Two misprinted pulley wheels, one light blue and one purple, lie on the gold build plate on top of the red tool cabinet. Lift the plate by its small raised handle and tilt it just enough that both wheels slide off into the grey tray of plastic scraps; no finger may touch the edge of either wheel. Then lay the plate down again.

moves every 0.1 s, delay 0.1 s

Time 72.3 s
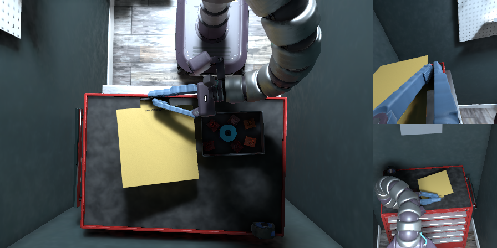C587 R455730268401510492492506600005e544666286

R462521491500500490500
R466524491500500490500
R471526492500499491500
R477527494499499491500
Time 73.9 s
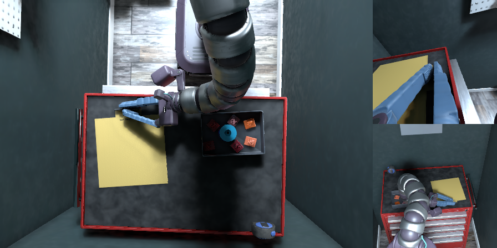C587 R432754263406532492494505600005e517672280

hold
hold
hold
R501498502
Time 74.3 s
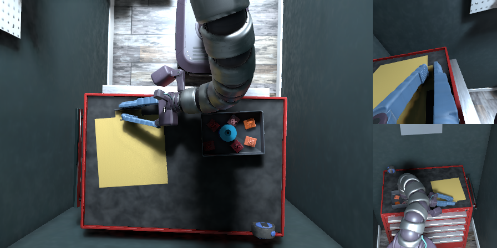C587 R432754263406532493494505600020e517672280

R501491502
R503480503500500498525
R506469502501500494500
R510462502501501491540
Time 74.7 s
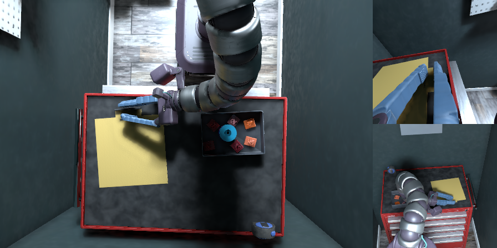C587 R433747263407537491493505600037e521662281

R514459502501502489540
R517459501501502487540
R520461502502502485539
R522463502502501484500
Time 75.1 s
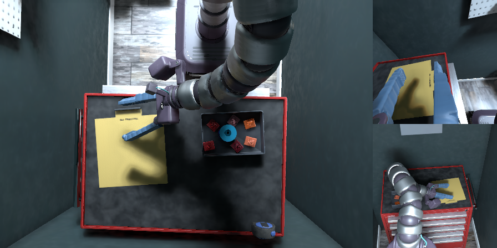C587 R439732264414551492494505600100e526642284

R519471501502501487500
R513480501502502490500
R507490501
hold
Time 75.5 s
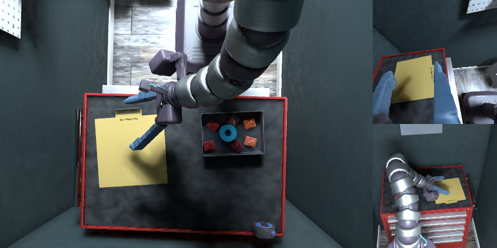C587 R446721264425566493495504600116e522616289

hold
hold
hold
hold
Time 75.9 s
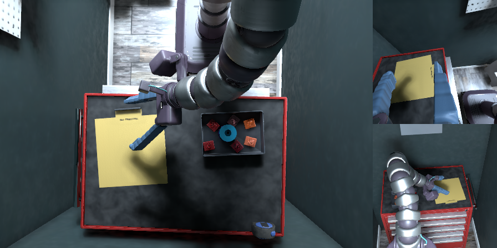C587 R446721264425566494496504600116e522616289

hold
hold
hold
hold
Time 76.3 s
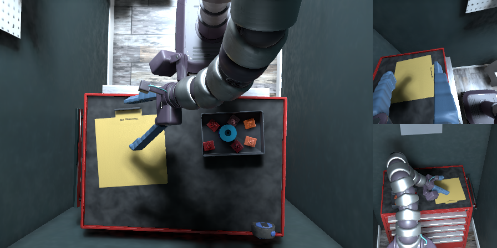C587 R446721264425566494496504600116e522616288

hold
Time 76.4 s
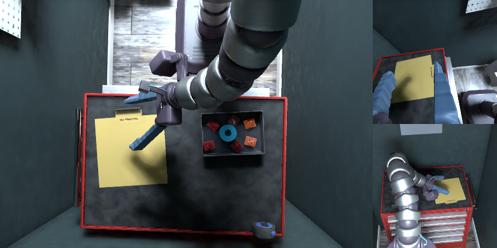C587 R446721264425566494496504600116e522616288

hold
hold
hold
hold
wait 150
done
